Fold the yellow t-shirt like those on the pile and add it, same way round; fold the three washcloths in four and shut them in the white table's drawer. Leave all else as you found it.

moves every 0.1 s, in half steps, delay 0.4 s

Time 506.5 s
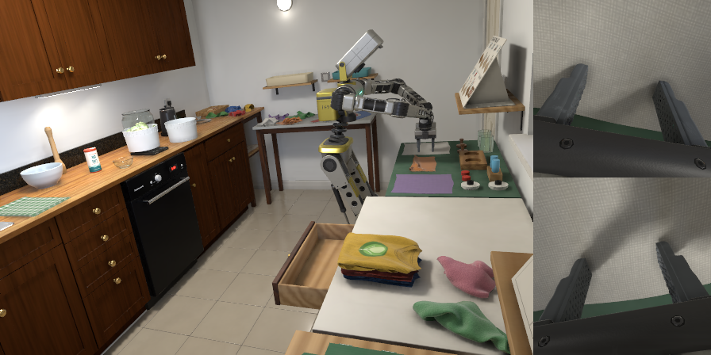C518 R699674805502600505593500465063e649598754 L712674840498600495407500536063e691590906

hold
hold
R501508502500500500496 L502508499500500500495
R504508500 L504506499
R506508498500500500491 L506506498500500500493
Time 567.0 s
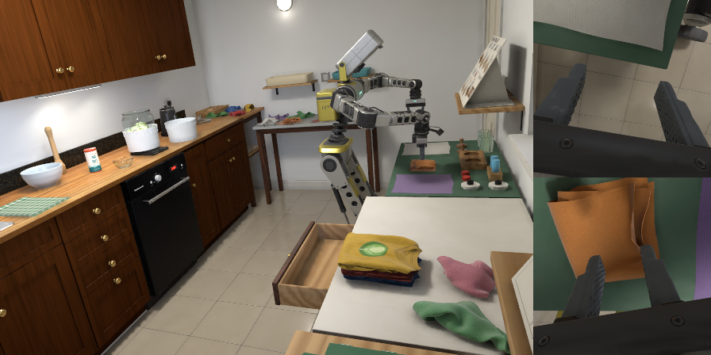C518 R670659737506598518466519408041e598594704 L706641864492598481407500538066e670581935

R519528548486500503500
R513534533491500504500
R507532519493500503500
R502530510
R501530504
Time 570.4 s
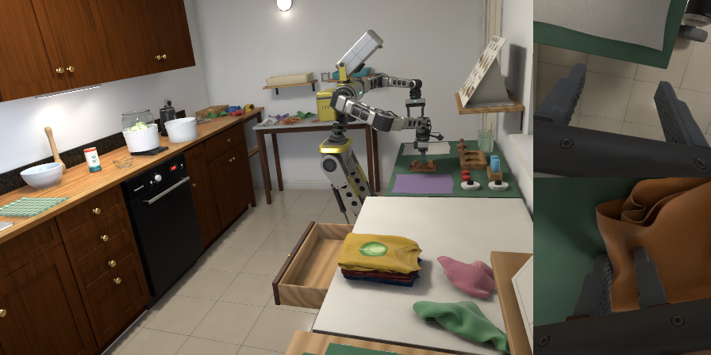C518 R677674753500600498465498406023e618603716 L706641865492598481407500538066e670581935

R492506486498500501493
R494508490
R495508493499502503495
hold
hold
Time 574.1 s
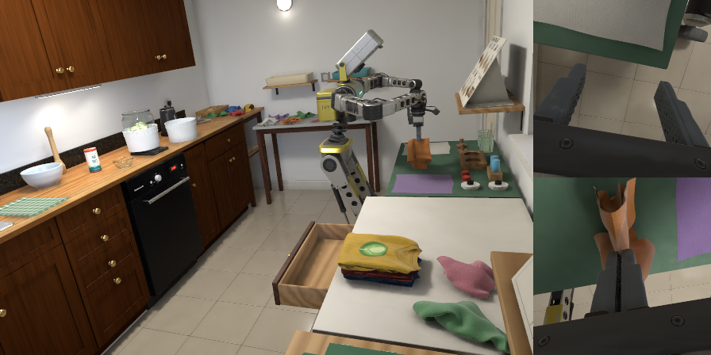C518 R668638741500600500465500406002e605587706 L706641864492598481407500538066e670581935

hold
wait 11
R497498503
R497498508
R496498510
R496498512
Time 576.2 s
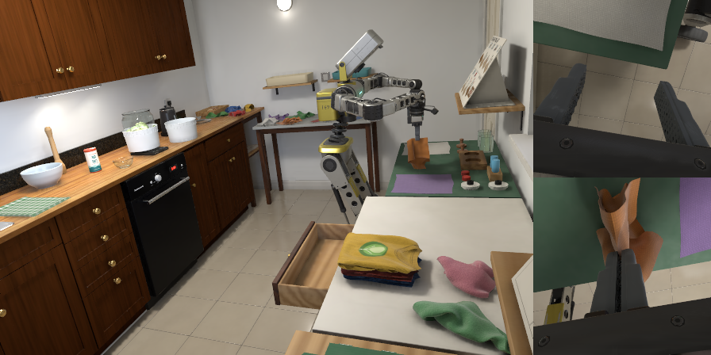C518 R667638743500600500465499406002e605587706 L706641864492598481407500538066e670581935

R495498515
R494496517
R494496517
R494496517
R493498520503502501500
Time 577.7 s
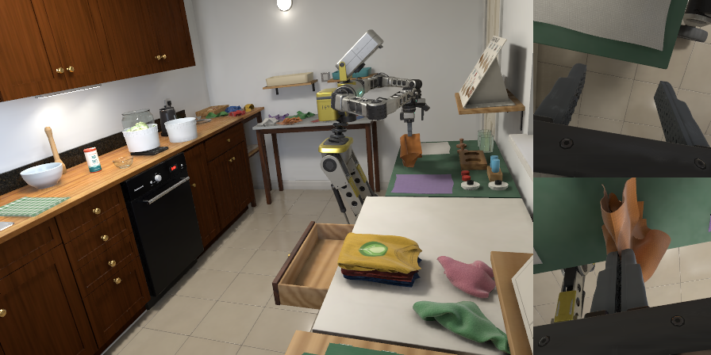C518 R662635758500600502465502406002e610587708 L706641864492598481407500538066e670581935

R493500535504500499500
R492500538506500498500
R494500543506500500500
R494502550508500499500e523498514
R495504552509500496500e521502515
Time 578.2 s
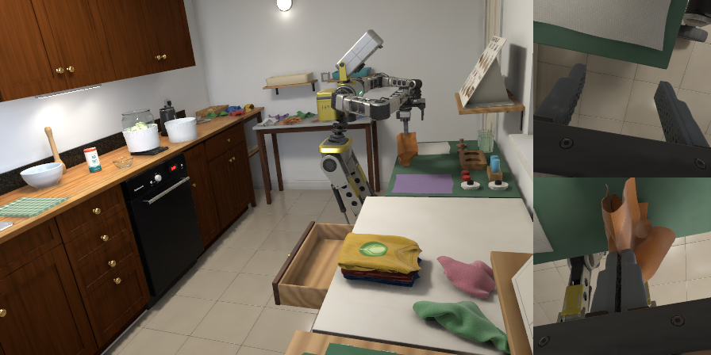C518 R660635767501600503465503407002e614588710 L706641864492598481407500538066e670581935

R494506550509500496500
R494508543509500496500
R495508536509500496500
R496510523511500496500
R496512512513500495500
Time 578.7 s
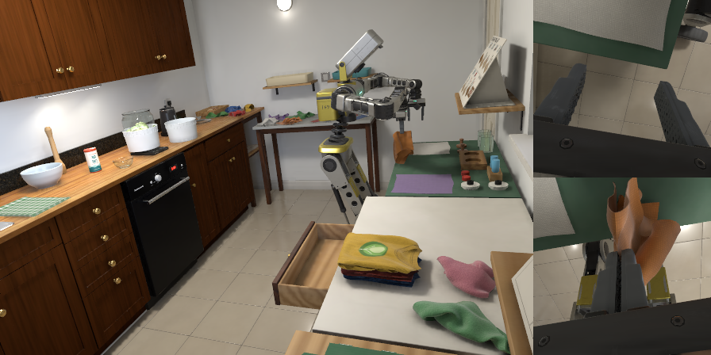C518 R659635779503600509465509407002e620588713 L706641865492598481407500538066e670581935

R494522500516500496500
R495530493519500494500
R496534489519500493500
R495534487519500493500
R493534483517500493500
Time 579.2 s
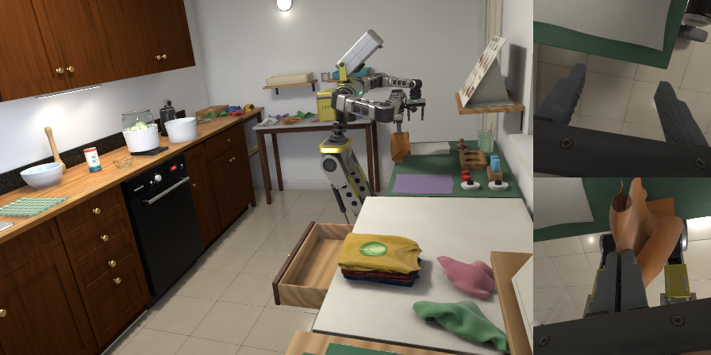C518 R657639788507598520465521409002e620593714 L706641864492598481407500538066e670581935

R492532480515500494500
R490530476513500495500
R491530471511502496500
R491528471511502496500
R489528472513500495500
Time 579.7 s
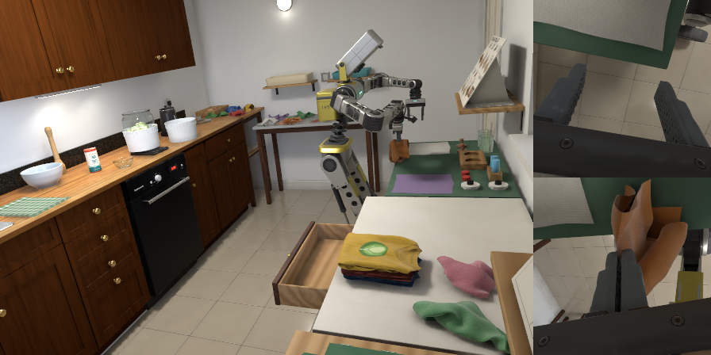C518 R656648784513592536467538414002e606599708 L706641864492598481407500538066e670581935

R490526474511500496500
R490524474512500497500
R492522475512500497500
R492522475509500496500
R491520478509500496500
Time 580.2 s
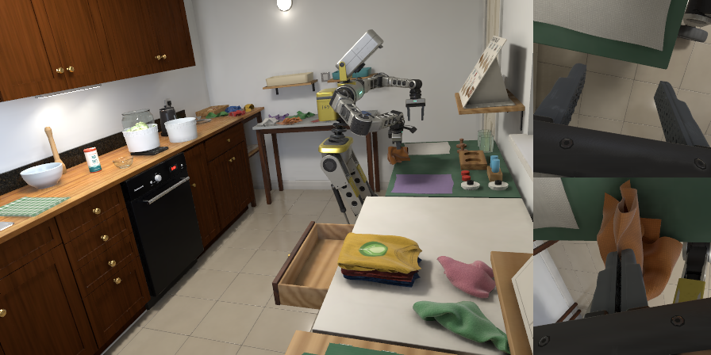C518 R653656777518587546469549419002e590600705 L706641864492598481407500538066e670581935

R492520480509500496500
R494518479507500497500
R492516480507500497500
R492514480507500497500
R493514481507500497500
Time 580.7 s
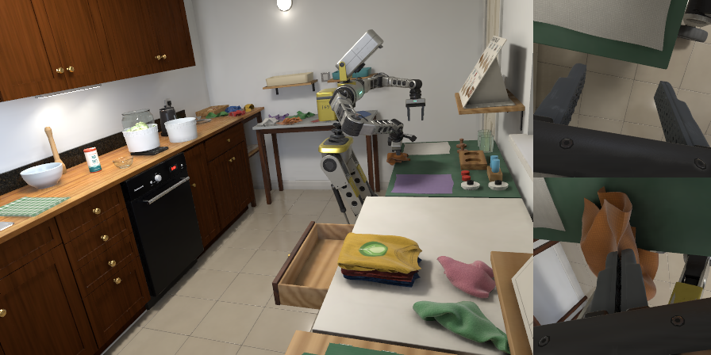C518 R650662770520581554471558424002e580600703 L706641864492598481407500538066e670581935

R494512481506500498500
R495510483506500498500
R493510483506500498500
R494510485
R494508485504500499500
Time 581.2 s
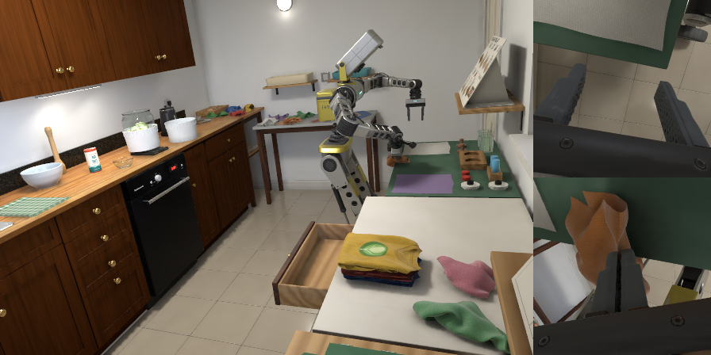C518 R648666765523577560473564428002e575599703 L706641864492598481407500538066e670581935

R495506487
R495506487504500500500
R495506487
R496506489504500499500
R496506489
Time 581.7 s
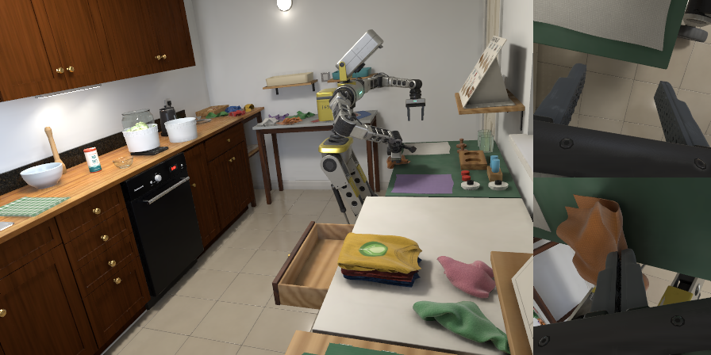C518 R647668761524574563474567431002e572598704 L706641864492598481407500538066e670581935

R497506488502500499500
R496504491502500499500
R496504491504500499500
R496504491
R498502494
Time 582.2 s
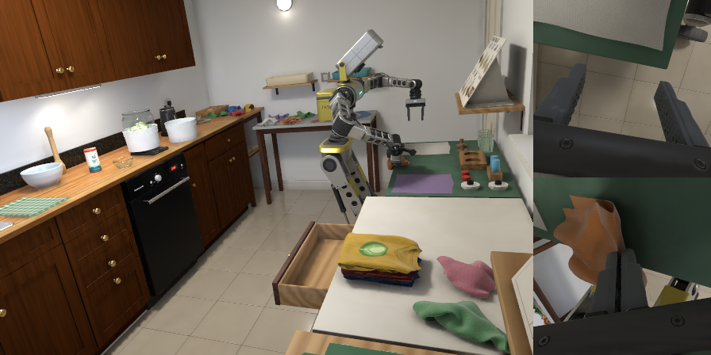C518 R646670757525572565474569433002e570598704 L706641864492598481407500538066e670581935

hold
hold
hold
R503496501498500501500
R504490505496500501500
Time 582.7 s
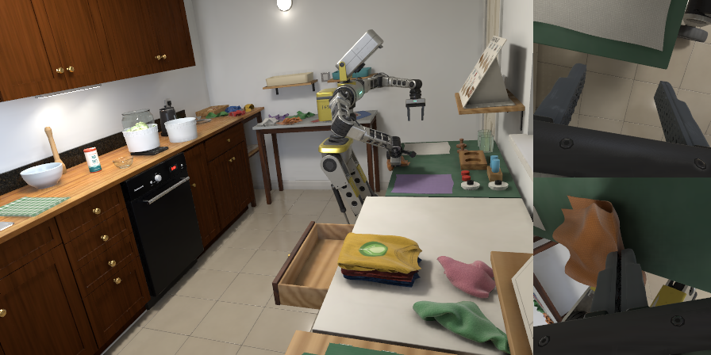C518 R645671755525571566475571434002e569598704 L706641864492598481407500538066e670581935

R505488507496500501500
R504488505496500501500
R504488505494500502500
R507486506494500502500
R507486506494500502500
R505486507494498500500
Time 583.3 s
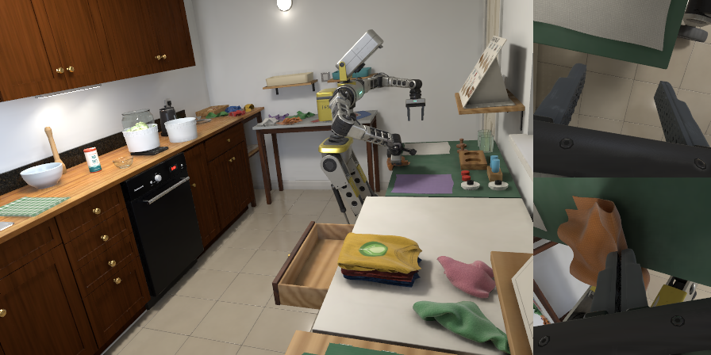C518 R646669756524573564474569432002e569597704 L706641865492598481407500538066e670581935

R507484508494500500500
R507482508494500502500
R507482508493500503500
R508482510493498503500e518492497
R511480511491498504500e523494497
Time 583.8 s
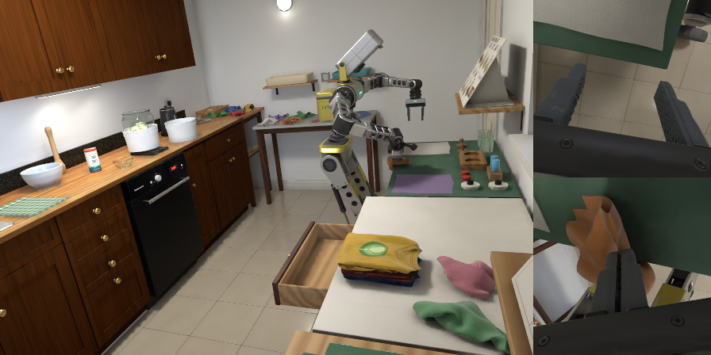C518 R647665758523577560473564428002e571597703 L706641864492598481407500538066e670581935

R513480510491500504500
R513478510491500504500
R513476510489500504500
R513474512489500504500
R514472514486500503500
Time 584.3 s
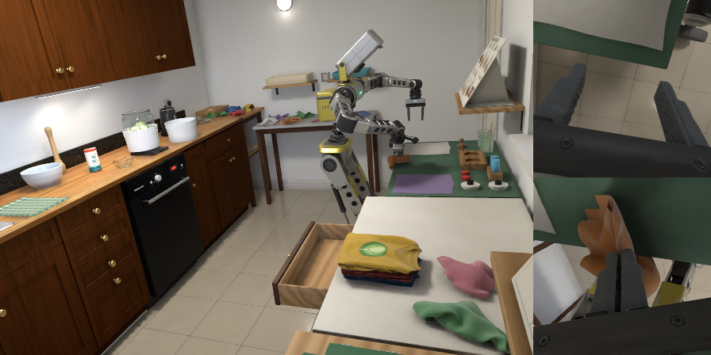C518 R649661760520581555472558424002e574595703 L706641864492598481407500538066e670581935

R517470515486500503500
R519470514487500505500
R519470514485500506500
R519470516485500506500
R523470519485500506500
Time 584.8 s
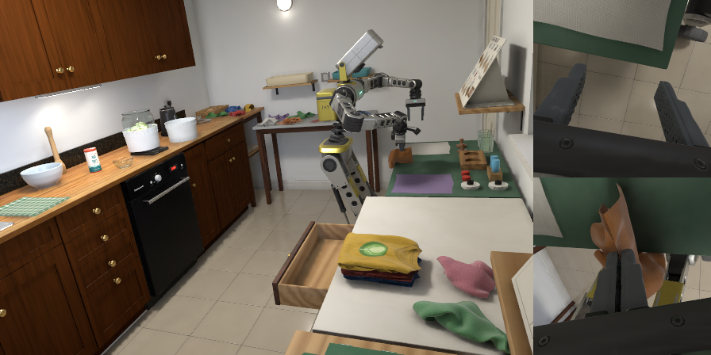C518 R653653763517588544470548417002e581595702 L706641864492598481407500538066e670581935

R525470518483500507500
R526472517483500505500
R529474519484500504500
R532476520489500504500
R536476520491500504500
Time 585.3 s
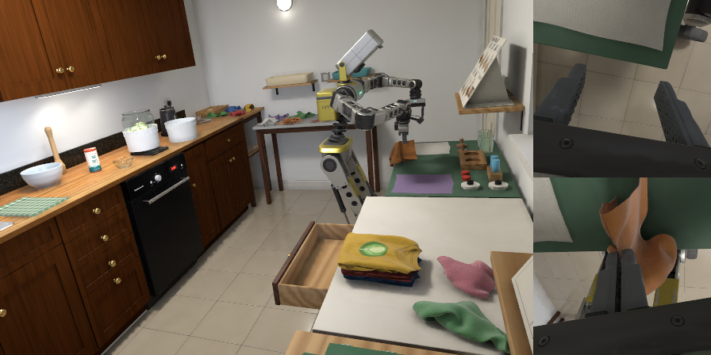C518 R659645768512594532467534412002e595595704 L706641864492598481407500538066e670581935

R542478520493500503500
R544480519493500503500
R545482521492500501500
R546484523492500501500
R548492522e546488533
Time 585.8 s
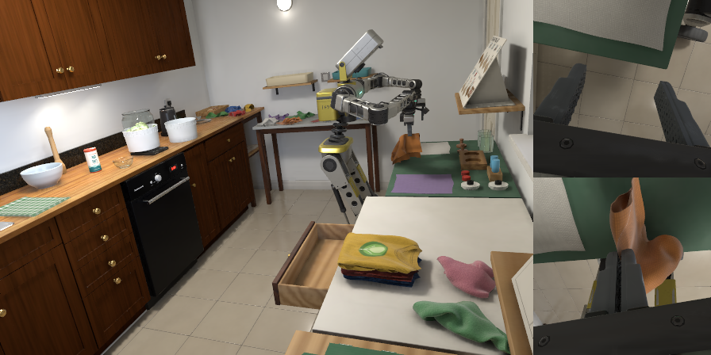C518 R668638773508598521466522409002e612592709 L706641864492598481407500538066e670581935

R548502522500500500500e535490527
R542516520506500498500e524506523
R535528516511500496500
R519536503517500493500
R501542487519500493500
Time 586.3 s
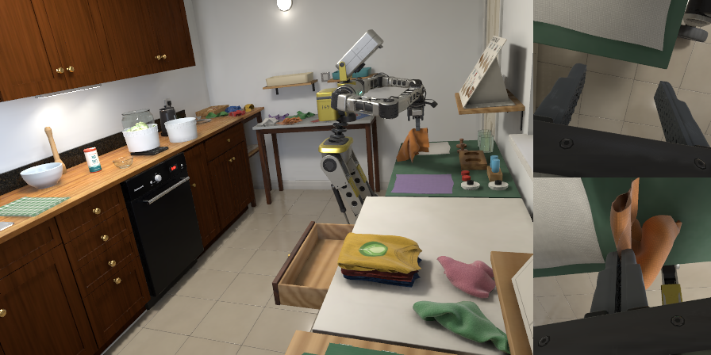C518 R681634778506599515465516408002e626589718 L706641865492598481407500538066e670581935

R490544476520500492500
R489540472520500492500
R487536468517500493500
R487534467515500494500
R488532466513500495500
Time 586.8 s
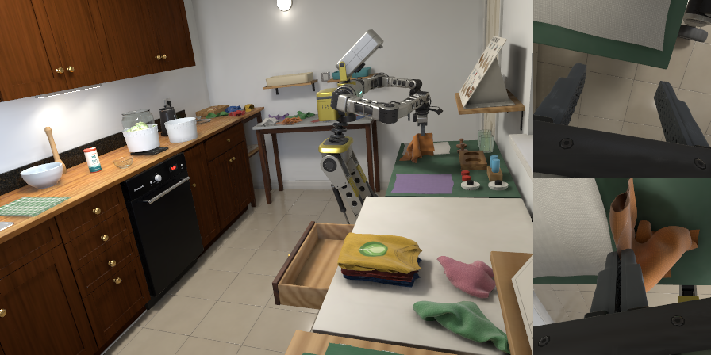C518 R686643779510596528467530411002e626595719 L706641864492598481407500538066e670581935

R488530466514500497500
R488528466514500497500
R488526466513500495500
R489524468511500496500
R488524470511500496500
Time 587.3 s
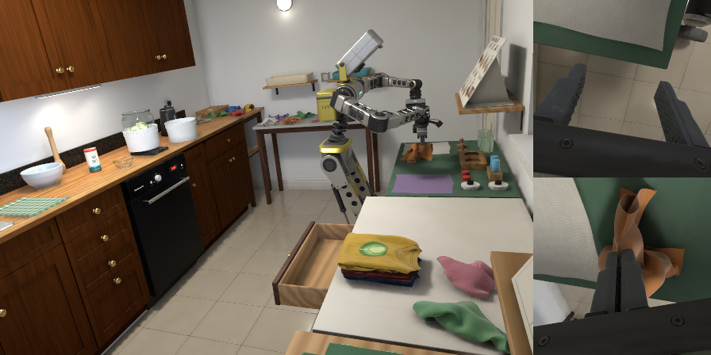C518 R683652771516590541469543415002e612602712 L706641864492598481407500538066e670581935

R489524472511502496500
R491522471511500496500
R491520471509500496500
R491518473510500498500
R492516475510500498500
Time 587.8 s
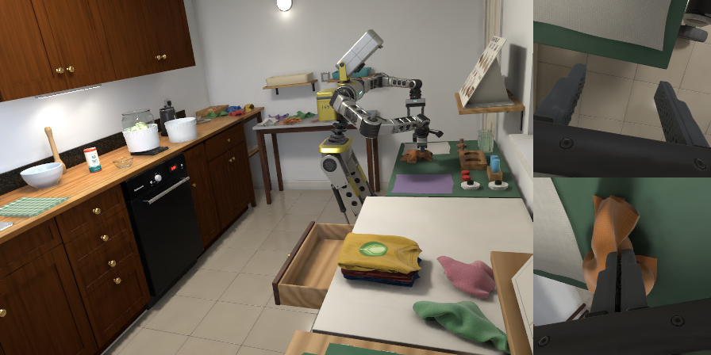C518 R679660761519583552471555422002e602606709 L706641865492598481407500538066e670581935

R490514476507500497500
R491514478506500498500
R492512480506500498500
R492512480506500498500
R492510480
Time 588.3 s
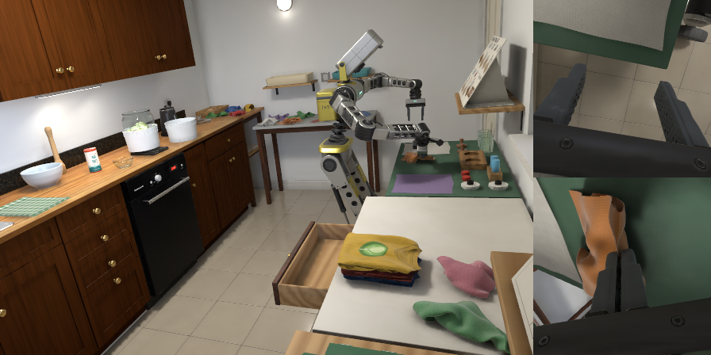C518 R677665754522578559473563427002e596608708 L706641864492598481407500538066e670581935

R495508483504500499500e495498498
R496508484504500499500e495496498
R495508483504500499500
R494508485
R494506485502500499500
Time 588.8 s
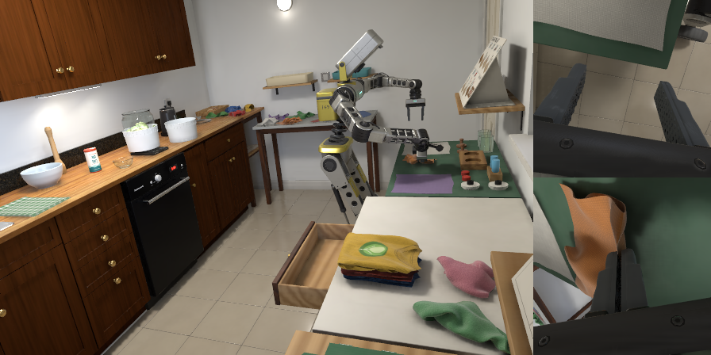C518 R674668749523574563474567430002e592609708 L706641864492598481407500538066e670581935

R495506487504500499500
R495506487
R495506487502500499500
R495504487502500499500
R496504489
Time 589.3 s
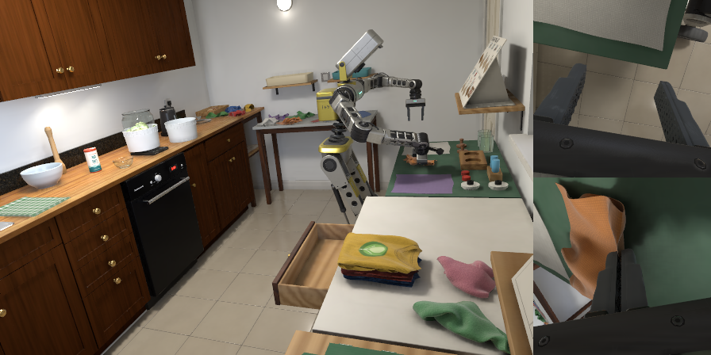C518 R673670744524572565475569432002e591609708 L706641864492598481407500538066e670581935

R498502494502500499500
hold
hold
R501496502501500502516
R501492504501500502522
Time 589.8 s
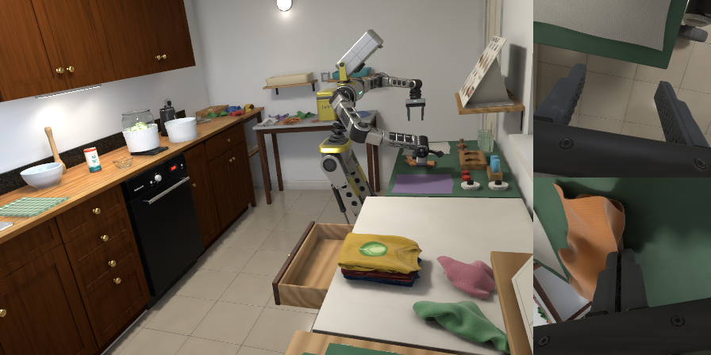C518 R672671741525571566475571434002e590610708 L706641864492598481407500538066e670581935

R503492503498500501500
R501492497494500502500
R496484489491500504500
R492474480484500504500
R497466482475500508500
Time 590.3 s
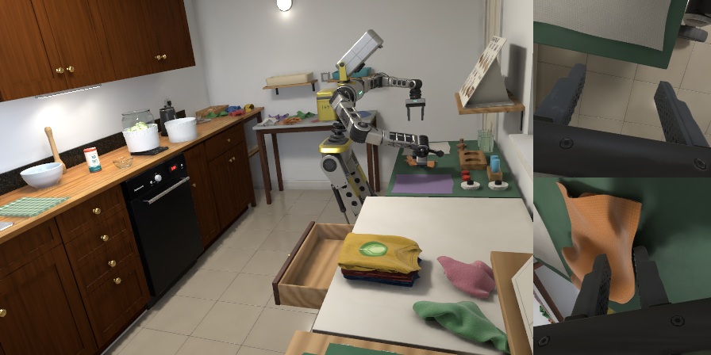C518 R672670742524571566475571434024e590610708 L706641864492598481407500538066e670581935

R508460488468500513516
R522462502467500513500
R533470519466500512526
R542488535466500512500
R545506542465500514500
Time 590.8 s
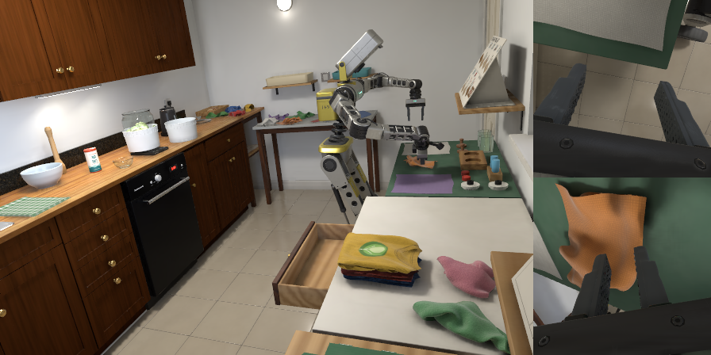C518 R671663738520581554471558424024e589605706 L706641864492598481407500538066e670581935

R541522542465500514500
R532528537466500512500e578498538
R519530527466500512500e567498538
R511526517468500511500e555498536
R506516509479500506500
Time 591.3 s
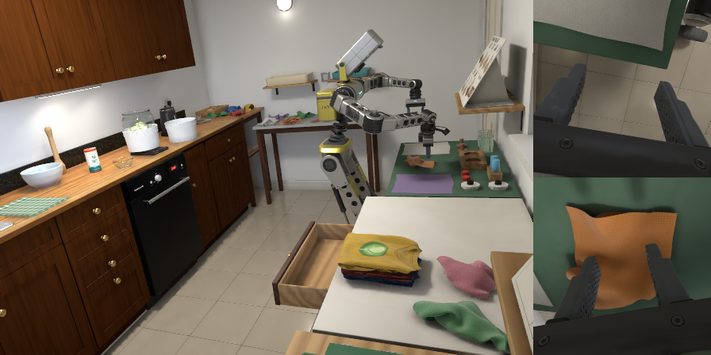C518 R682660745509596525466527410050e606601709 L706641864492598481407500538066e670581935

hold
hold
hold
R506502521501506502500
R515504542501514502490
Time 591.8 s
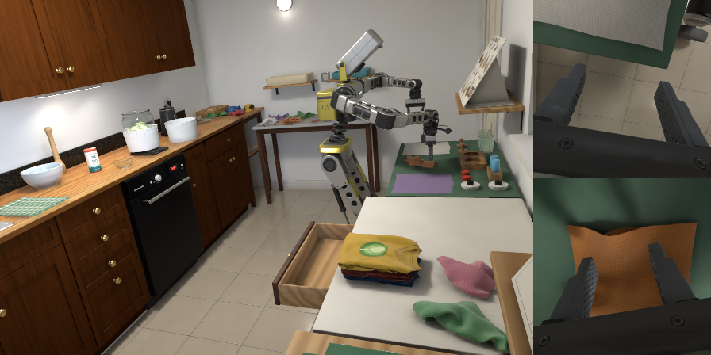C518 R686666750500600500464499407050e622601718 L706641865492598481407500538066e670581935

R518510551500522500500
R515516548498524501500
R511528532498516501500
R507536517
R502526506
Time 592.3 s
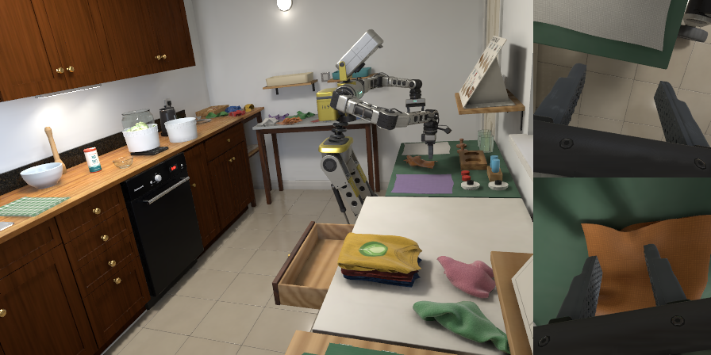C518 R688667756499600500458500409040e625602720 L706641865492598481407500538066e670581935

hold
hold
hold
hold
R500500500
